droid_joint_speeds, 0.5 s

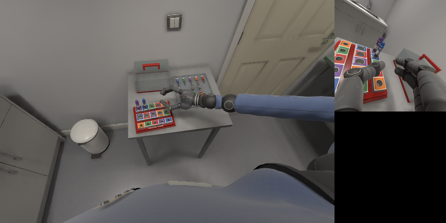R joints 44 59 -86 113 4 6 112, 671 -73 962, 43 86 -27, 83 -27 48, 24, tips 0 -24 177, 15 23 178, -15 23 178. Torso joints 871. Base. Head -8 57. Camera 124 -18 1673, 53 -7 -84, -14 -99 0

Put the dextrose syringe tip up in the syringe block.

[0.60, 0.02, -0.15, -0.10, -0.97, 0.07, -0.71, 0.84, 0.000, 0.000, 0.000, 0.000, 0.000, 0.000, 0.000, 0.000, 0.000, -0.002, 0.000, 0.000, -0.002, 0.00, 0.00]
